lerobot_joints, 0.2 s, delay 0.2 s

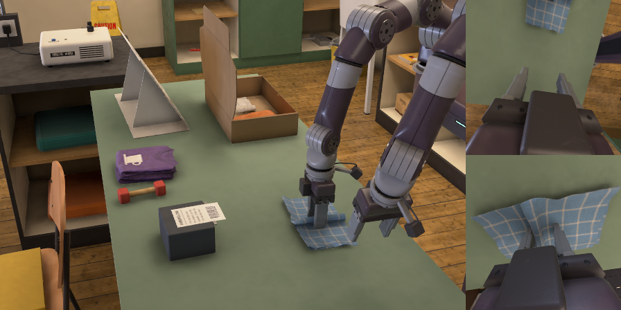R joints -24 59 28 72 -1 21 28, 453 -15 14, 1 0 -100, -5 -100 0, 40. L joints 18 33 37 84 34 39 -138, 443 232 143, 0 -37 -93, -100 1 -1, 60. Torso joints 816. Base. Camera 926 1084 815, -20 -86 -47, -97 23 -1
{"right_j1.pos": -24.0, "right_j2.pos": 58.7, "right_j3.pos": 27.8, "right_j4.pos": 72.1, "right_j5.pos": -0.8, "right_j6.pos": 21.0, "right_j7.pos": 27.5, "right_grip.pos": 42, "left_j1.pos": 18.2, "left_j2.pos": 32.8, "left_j3.pos": 36.5, "left_j4.pos": 83.8, "left_j5.pos": 34.4, "left_j6.pos": 39.0, "left_j7.pos": -137.9, "left_grip.pos": 64, "t1.pos": 816.1, "forward.pos": 0.0, "left.pos": 0.0, "turn_left.pos": 0.0}

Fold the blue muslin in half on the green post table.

{"right_j1.pos": -23.9, "right_j2.pos": 59.2, "right_j3.pos": 28.0, "right_j4.pos": 72.0, "right_j5.pos": -2.5, "right_j6.pos": 20.8, "right_j7.pos": 29.1, "right_grip.pos": 33, "left_j1.pos": 18.1, "left_j2.pos": 32.7, "left_j3.pos": 36.5, "left_j4.pos": 83.8, "left_j5.pos": 34.3, "left_j6.pos": 39.0, "left_j7.pos": -137.7, "left_grip.pos": 64, "t1.pos": 815.7, "forward.pos": -0.2, "left.pos": 0.0, "turn_left.pos": 0.0}
